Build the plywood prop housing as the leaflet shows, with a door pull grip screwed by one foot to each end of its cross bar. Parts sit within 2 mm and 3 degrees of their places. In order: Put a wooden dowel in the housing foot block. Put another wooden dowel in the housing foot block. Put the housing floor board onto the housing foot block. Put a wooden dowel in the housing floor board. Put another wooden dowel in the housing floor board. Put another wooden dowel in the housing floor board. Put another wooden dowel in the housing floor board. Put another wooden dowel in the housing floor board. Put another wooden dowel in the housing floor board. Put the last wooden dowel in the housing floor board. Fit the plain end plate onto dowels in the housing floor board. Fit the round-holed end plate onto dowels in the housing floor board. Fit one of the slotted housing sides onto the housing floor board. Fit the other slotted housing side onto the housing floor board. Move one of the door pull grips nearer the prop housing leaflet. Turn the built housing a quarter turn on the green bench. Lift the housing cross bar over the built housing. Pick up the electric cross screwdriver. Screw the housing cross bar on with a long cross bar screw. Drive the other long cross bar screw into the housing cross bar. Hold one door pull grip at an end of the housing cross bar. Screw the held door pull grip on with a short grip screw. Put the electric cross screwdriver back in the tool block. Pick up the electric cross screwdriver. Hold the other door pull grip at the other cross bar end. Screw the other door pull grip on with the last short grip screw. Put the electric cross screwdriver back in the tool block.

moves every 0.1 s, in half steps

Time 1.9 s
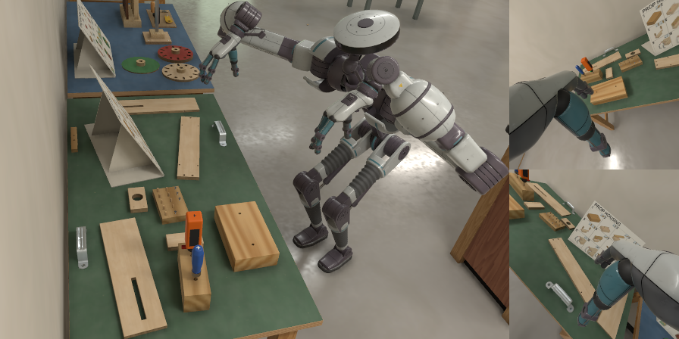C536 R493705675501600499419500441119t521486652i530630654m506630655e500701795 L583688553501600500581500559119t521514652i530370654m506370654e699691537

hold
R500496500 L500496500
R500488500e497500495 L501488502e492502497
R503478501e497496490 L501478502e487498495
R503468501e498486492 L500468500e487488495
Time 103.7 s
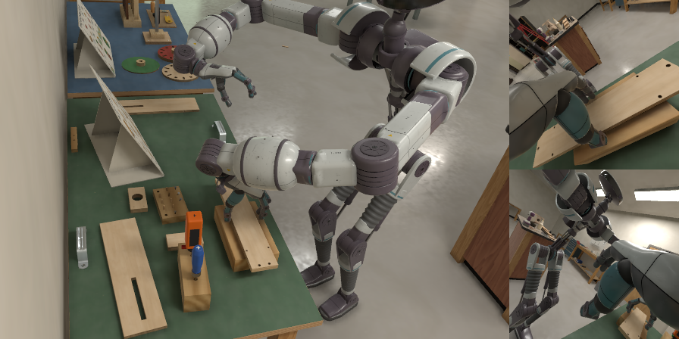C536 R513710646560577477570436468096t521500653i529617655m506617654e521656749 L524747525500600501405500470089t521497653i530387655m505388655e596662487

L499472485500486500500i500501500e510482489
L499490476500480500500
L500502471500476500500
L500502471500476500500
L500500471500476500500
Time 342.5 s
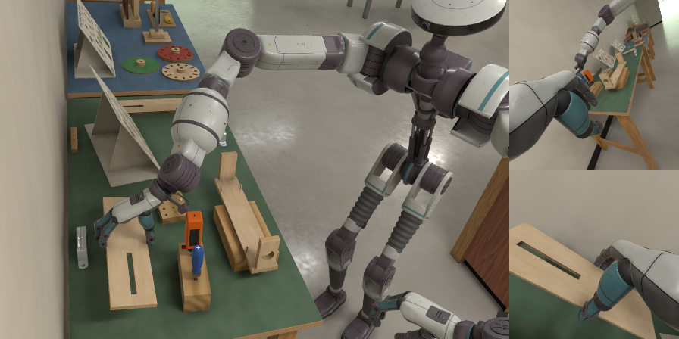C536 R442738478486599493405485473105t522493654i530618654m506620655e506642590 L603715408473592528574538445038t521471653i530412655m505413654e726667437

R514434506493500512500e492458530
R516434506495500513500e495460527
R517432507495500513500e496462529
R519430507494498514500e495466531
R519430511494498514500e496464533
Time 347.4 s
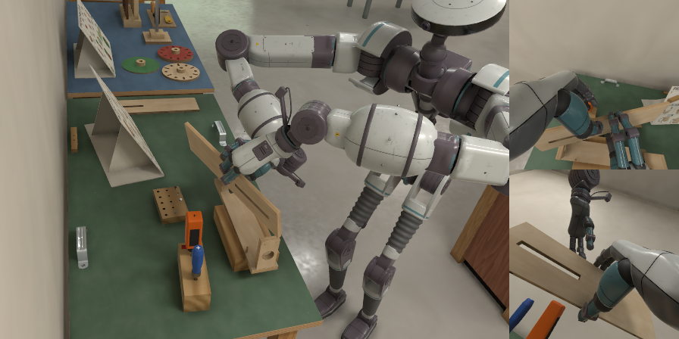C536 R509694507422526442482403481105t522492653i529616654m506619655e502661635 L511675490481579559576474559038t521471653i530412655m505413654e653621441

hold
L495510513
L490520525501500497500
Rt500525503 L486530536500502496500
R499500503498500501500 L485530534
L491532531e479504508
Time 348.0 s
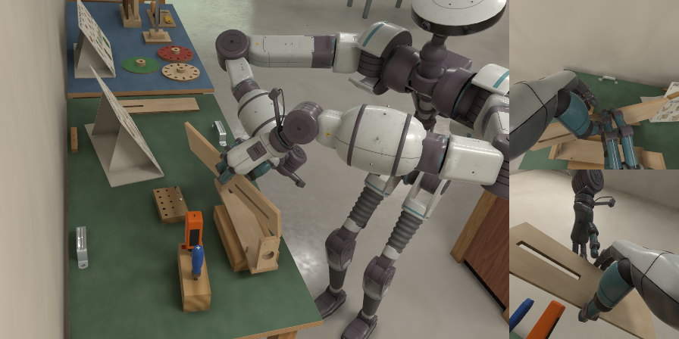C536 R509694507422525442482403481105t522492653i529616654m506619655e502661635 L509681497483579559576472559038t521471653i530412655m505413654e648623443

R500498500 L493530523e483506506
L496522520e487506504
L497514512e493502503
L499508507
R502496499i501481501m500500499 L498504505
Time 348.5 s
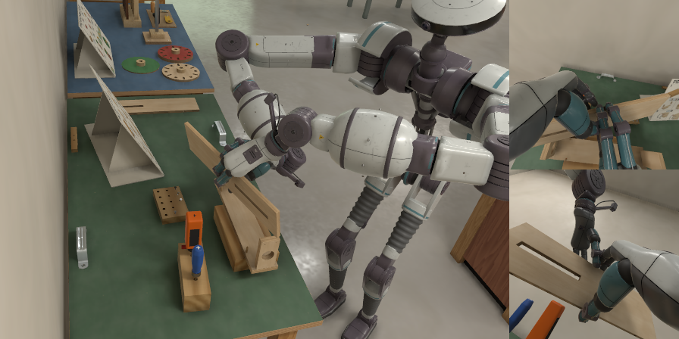C536 R509693507422525442483403482105t521492653i529616654m506619655e502661635 L508685500483579559576472558038t520471653i530412655m505413654e646624444

Lt502500500
hold
Rt501525503m500497501 L501500502t502499500i500503499m500501500
Lt501496500i500507499m500505500
Li500506500
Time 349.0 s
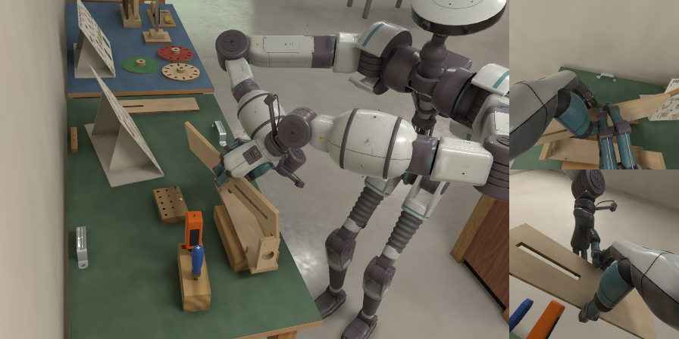C536 R509694507422525442482403482105t521492653i529616655m506618655e502661635 L508686500484579560576472558035t520470653i530415654m505414654e646624443

Lm500505500
Lt501497500i500504500m500505500
Lt501497500i500505500m500505500
Lt501496500i500505500m500505500
Lt501496500i500505500m500505500
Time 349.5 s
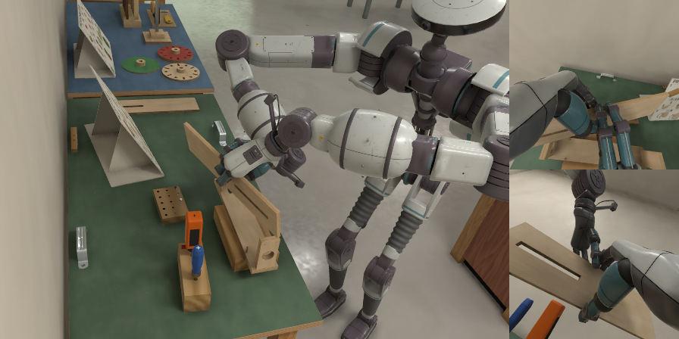C536 R509694507422525442482403482105t521492653i529616655m506618655e502661635 L508686501483579560576472558025t520468653i530423655m505422654e646624443

Lt502495500i500505500m500505500
Li500505500m500505500
Lt502495500i500501500m501500500
Lt502495500i500499500
Lt501495500m500499500
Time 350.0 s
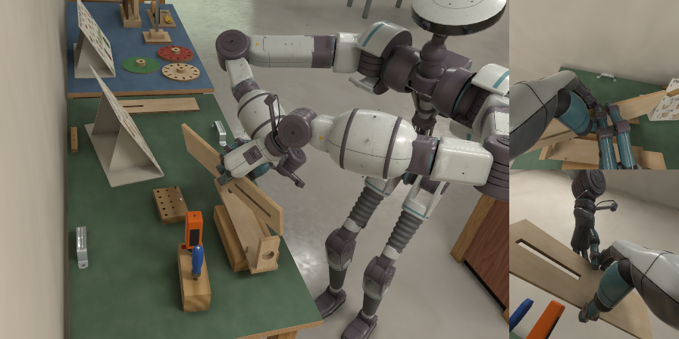C536 R509694507422525442482403482105t521492653i529616655m506618655e502661635 L508686501483579559576472558018t520464653i530426655m506426655e646624443

Lt501494500
Lt501494500
Lt502494500
Lt502494500
Lt502494500
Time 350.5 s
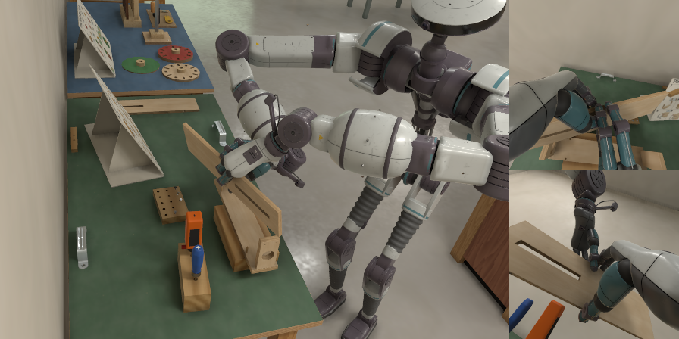C536 R509694507422525442482403482105t521492653i530616655m506618655e502661635 L508686501483579559576472558013t520458654i530425655m505425655e646624444

Lt502494500
Lt502493500
Lt501497499i500502499
Lt503486495i500510497m501505498
Lt504474489i500518493m501510496
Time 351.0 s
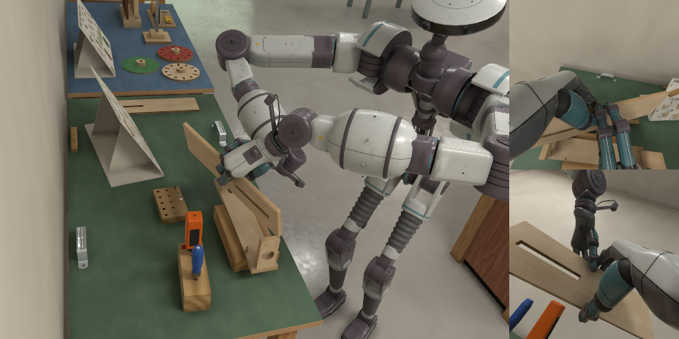C536 R509694507422525442482403482105t521492653i530616655m506618655e502661635 L508686501483579559576472558009t520455654i530426655m506426655e646624444

Lt506465484i499523490m501513494
Li499522491
hold
hold
hold
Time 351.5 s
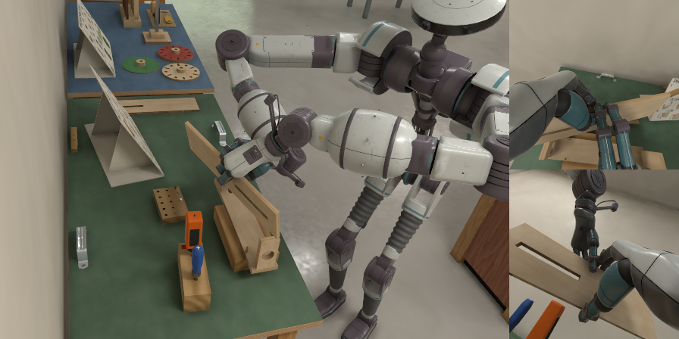C536 R509694507422525442482403482105t521492653i530616655m506618655e502661635 L508686501483579559576472559006t519453653i529427654m506426654e646624444

R503500501t501513502i500490501m500499500
Rt499500500i500499500m500499500
Rt500499500i500501500m500501500
hold
Rt500500501i500501500m500502500
Ri500501500m500502500
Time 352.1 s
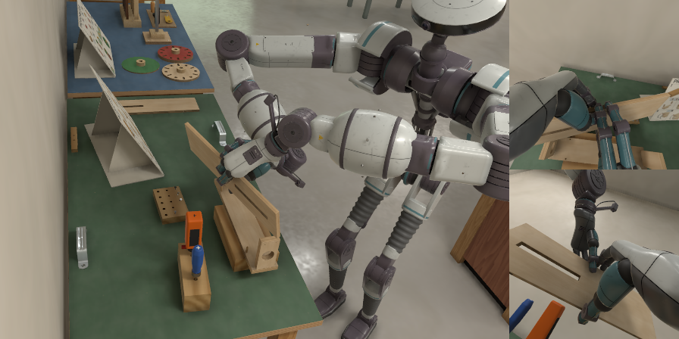C536 R509694507422525442482403482109t521489652i529618654m506619655e502661635 L508686501483579559576472559006t520453653i529427654m506426654e646624444

Rt500497499i501505500m500506500
Rt500496499i501513499m500510500
Ri501513498
Rt500499499i501510497 Lt505473489i500518493m500510496
Rt500501500 Lt505477491i500516494m500509496
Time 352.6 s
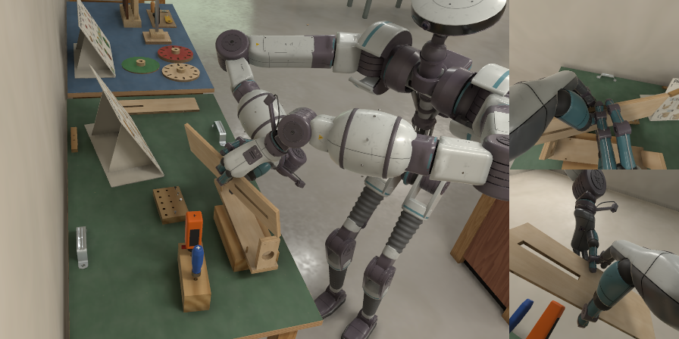C536 R509694507422525442483403482119t521485651i530630653m506629655e502661635 L508686501483579559576472559006t520453653i529427654m506426654e646624444

hold
hold
Ri501504498
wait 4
R510498506
R524492517
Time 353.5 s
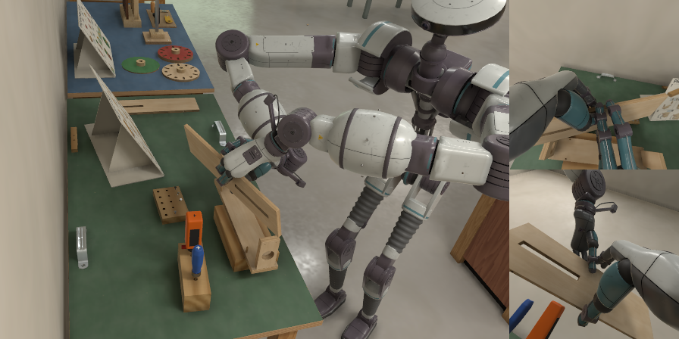C536 R510693508422525442482403482119t521486651i530629654m506629655e502661635 L508686501483579559576472559006t520453653i529427654m506427654e646624444

R540482532500498500500 L504500500499500503500t505475490i500517494
R551470542500492500500i501504498e502488537 L509506500495504507500t505476491i500516494
R535452536500484500500i500502499e504466558 L513516505489508514500
R502426517498476501500i500501499e507446583 L513522514485514520500
R469410500498472501500e514438598 L508524525484518523500t505475490i500517493
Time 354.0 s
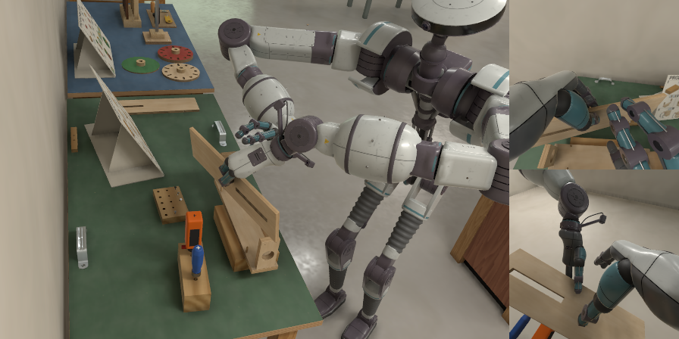C536 R517681514430525433485403480119t521486651i530625655m506629655e503655647 L510690502478582554583486554006t520453653i529427654m506427654e649626442

R454410491500472500500e519440595 L500526533486522522500t504476491i500516494
R444412485500472500500e522448587 L497532544490524520500t504475490i500517493
R438416481499470498500e524458577 L501548553493528517500t505472489i500519493m501510496
R426426480499468498500e524472568 L511566550499526512500t505475490i500517494m501509496
R415438481500466500500e522480554 L519572540506520504500
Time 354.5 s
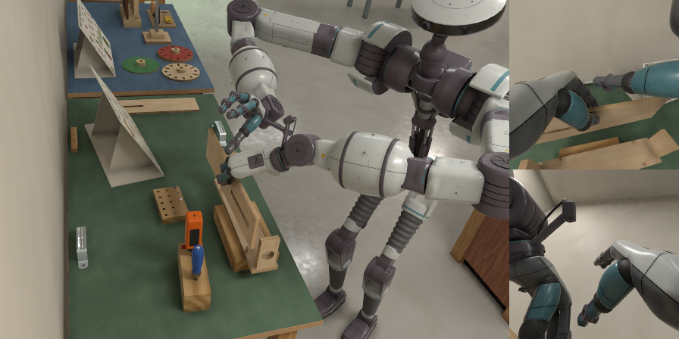C536 R502660509450525417490403477119t521486651i530624655m506629655e508643667 L511702514478582553594502535006t520453653i530427655m506427654e647634441

R408464484500466500500e515486535 L523572525508512498500t505472488i500518492m500510495
R406492490500468500500 L522558514t505468486i499521491m500511495
R417514493502474499500 L519542507t505469487i499520492
R437522499502484499500 L512524503t505476491i499515495m501509497
R465518501500492500500 L507514501t505477491i500515494
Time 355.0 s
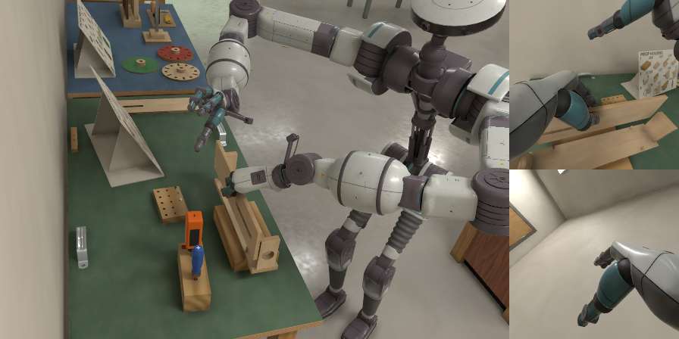C536 R484660506469525408496403475119t521486651i530624655m506629655e510643672 L515715517481581556595500532006t520453653i529427655m506427654e649644440

R487510502500496500500 L505504502m501508497e500496500
L503500501e500492500
R500498500
L502500499
hold
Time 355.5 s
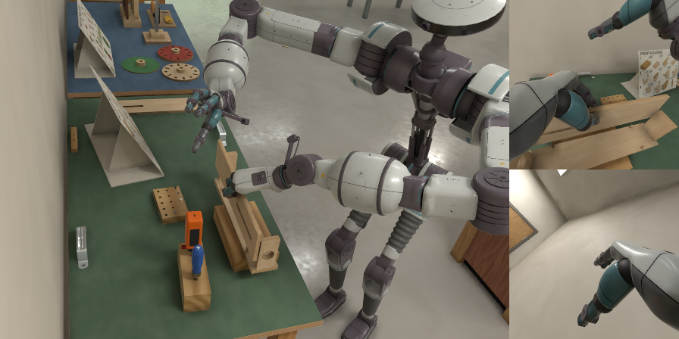C536 R483661506470525408496403475119t521486651i530624655m506629655e510643672 L516715517481580556595500532006t520453653i529427654m506427654e649644440

hold
hold
hold
hold
L500496500
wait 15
Lm500509495
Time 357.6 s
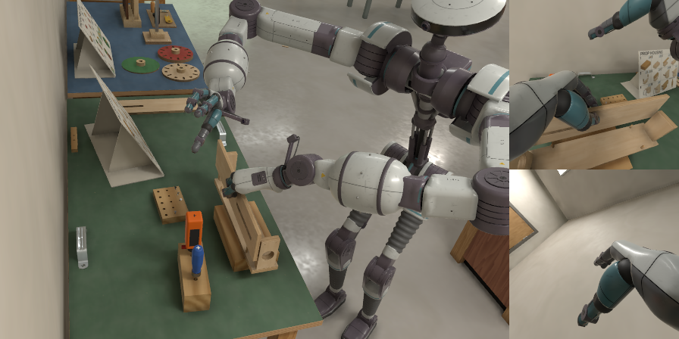C536 R483661506470525408496403475119t521486651i530624655m506629655e510643672 L516715517481580556595500532006t520453653i529427654m506427654e649644440

hold
hold
hold
hold
hold
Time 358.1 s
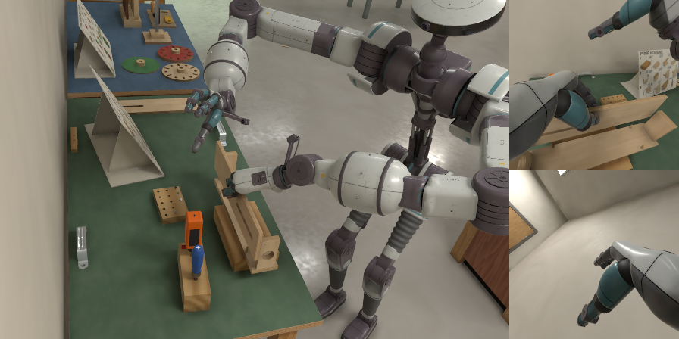C536 R483661506470525408496403475119t521486651i530624655m506629655e510643672 L516715517481580556595500532006t520454653i529427654m506427654e649644440

hold
hold
hold
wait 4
L502510504
L503522507498502501500
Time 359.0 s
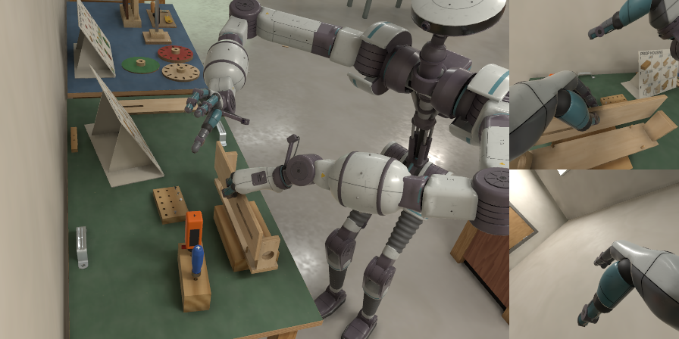C536 R483661506470525408496403475119t521486651i530624655m506629655e510643672 L516716518481580556595500532006t520454653i529427654m506427654e649644440

L506530508496502502500
L505528506
L504522505
L501514502m500508497
L501508502
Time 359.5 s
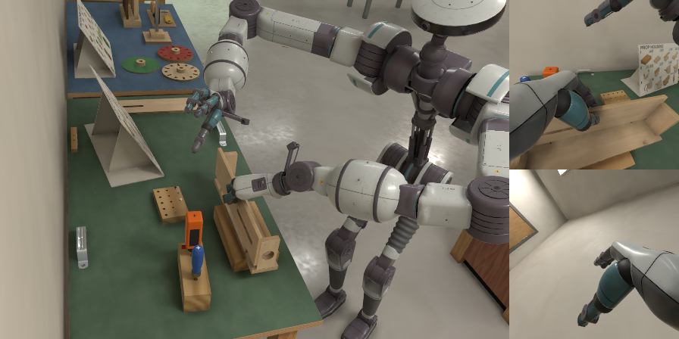C536 R483661506470525408496403475119t521486651i530624655m506629655e510643672 L517722519481581555595501531006t520454653i529427654m506427654e649650440

L500506500
L500510500
L500514500t504475491i500517494
L500516500t504472489i500519492m501510496
L500518500t504469487i500521491m501511495
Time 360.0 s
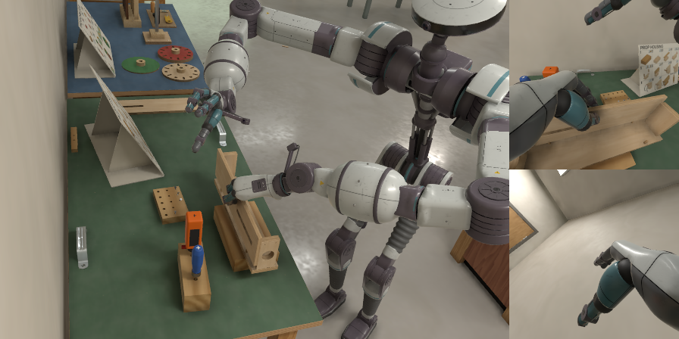C536 R483661506470525408496403475119t521486651i530624655m506629655e510643672 L517723519480581555595502531006t521453653i530427654m505427654e649651440

L500520500t504468486i499522491
Li499522491
hold
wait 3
L500512500e498500501
L500506500e498496501
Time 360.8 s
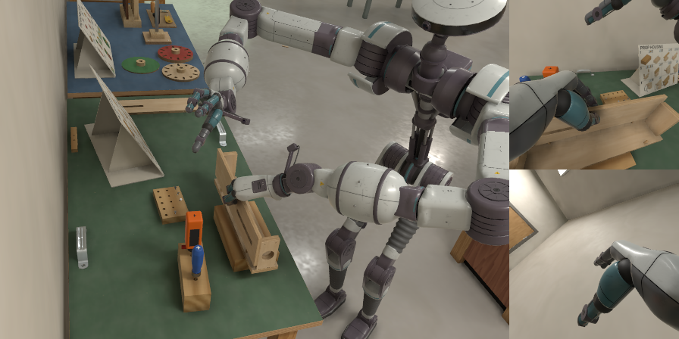C536 R483661506470525408496403475119t521486651i530624655m506629655e510643672 L517723519480581555595502531005t521453653i529427654m505427654e649651440

L500502500e500496500
L500496500500500500500e502496499
L500492500e502494499
L501488502t503471488i500521492m501510496e502490499
L503488501t502477491i500516494m501508497
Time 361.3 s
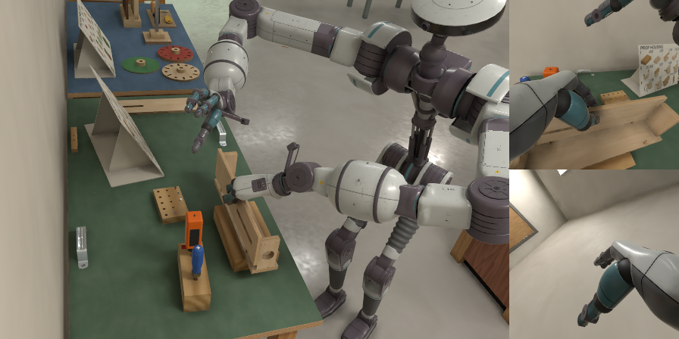C536 R483661506470525408496403475119t521486651i530624655m506629655e510643672 L517722519481581555595502531006t520453653i529427654m505427654e649650440

Lt502478492
Lt502476490i500517493
Lt503472489i500519492m500510496
Lt503473489
L500498500t503472489
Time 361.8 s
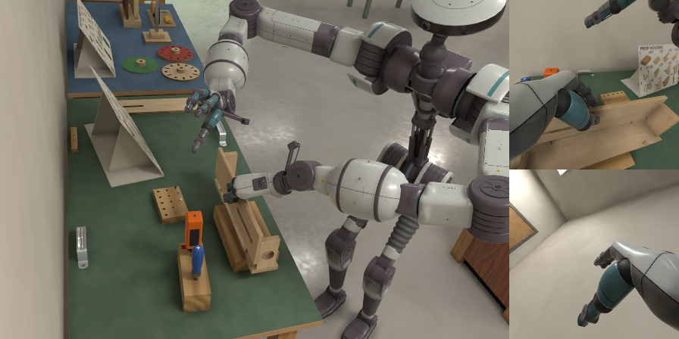C536 R483661506470525408496403475119t521486651i530624655m506629655e510643672 L517721519481581555595502531006t520454653i531428654m505427654e649649440

Lt503469486i498520491m501511495
Lt504467486i498521491
hold
L497494499t504471488i500519492m501510496
L493488499t503477492i501516494m501508497
L492486497
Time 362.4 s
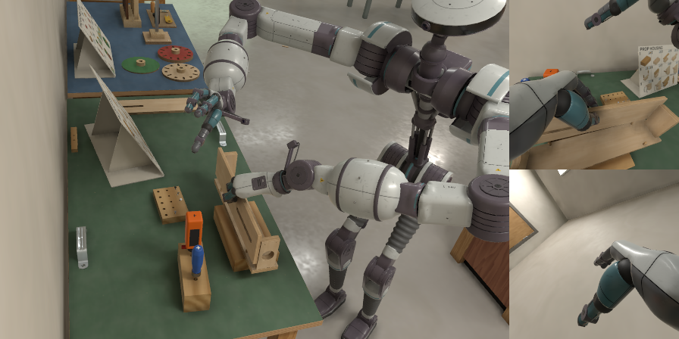C536 R483661506470525408496403475119t521486651i530624655m506629655e510643672 L516720519481581555595502531006t520454653i529428654m505427654e648649440

L493488499
L496492497i499515494
L497494499
hold
hold
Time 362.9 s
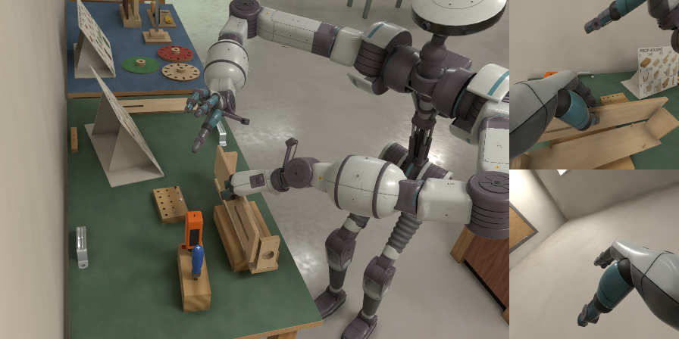C536 R483661506470525408496403475119t521486651i530624655m506629655e510643672 L515719519481581555595502531006t520454653i530428654m505427654e648647441

hold
hold
hold
hold
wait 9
L505506506501496497500
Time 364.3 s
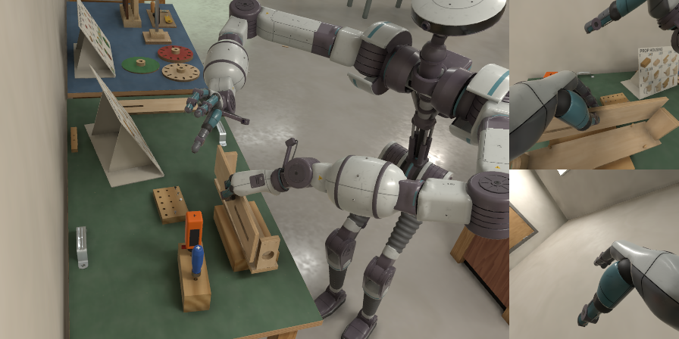C536 R483661506470525408496403475119t521486651i530624655m506629655e510643672 L515719519481581555595502531006t520454653i529428654m505427654e648647441

L511514513505494496500
L510518511
L504514505
L500510500
L500508500
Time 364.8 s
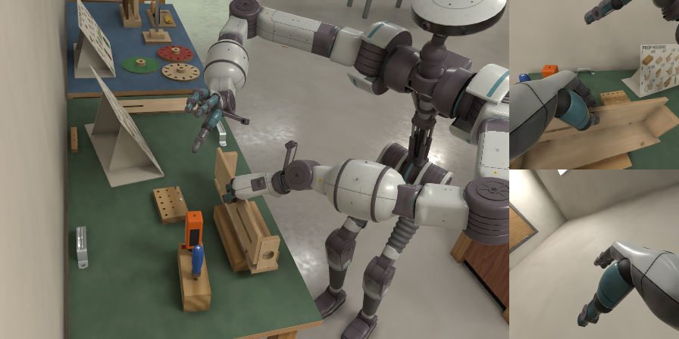C536 R483661506470525408496403475119t521486651i530624655m506629655e510643672 L516723520481581556594499534006t520454653i529428654m505427654e648651441

L500508500
L501510502
L501512502
L501512502t504473489i500517493m501510495e496500502
Lt504470487i500519492m501511495e496498502
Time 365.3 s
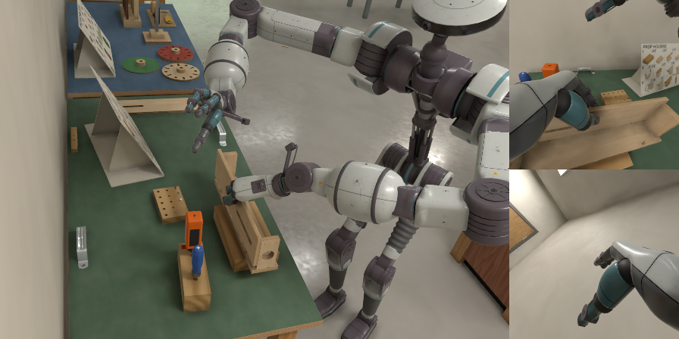C536 R483661506470525408496403475119t521486651i530624655m506629655e510643672 L516724520481580556594499534006t520454653i530428654m506427654e648652441

Lt505467485i500521491m501512494
L499508503i499521491
Lm500512495
hold
hold
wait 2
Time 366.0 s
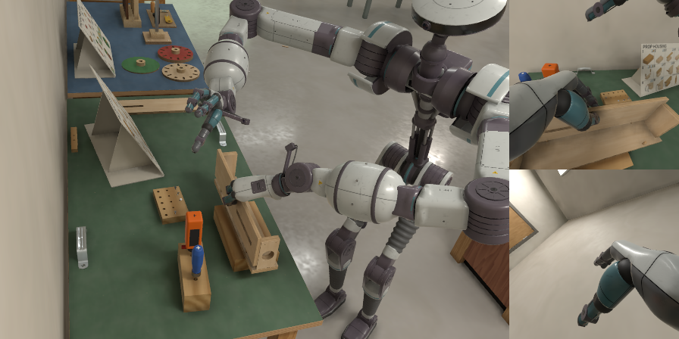C536 R483661506470525408496403475119t521486651i530624655m506629655e510643672 L516724520480580556594500534005t520453653i530428654m505427654e648652441

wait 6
L501502502
L500496500t503475490i499516494m501509496
L500496500t501491497i500506498m500503498
Lt500501500i500499500m500500499
Lm500499500
